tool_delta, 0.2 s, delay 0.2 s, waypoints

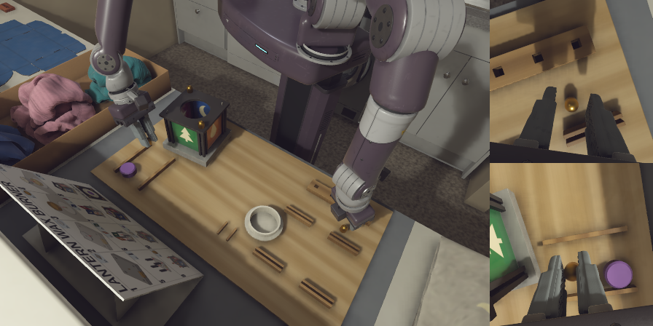R -227 602 559, 27 94 -21, -58 -1 -81, 17. L 302 656 366, 31 94 15, 41 1 -91, 34. Base. Camera 720, 4 78 63, 100 -6 0

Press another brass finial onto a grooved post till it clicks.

R512479460501499500491 L500500500499501500500 B500500500
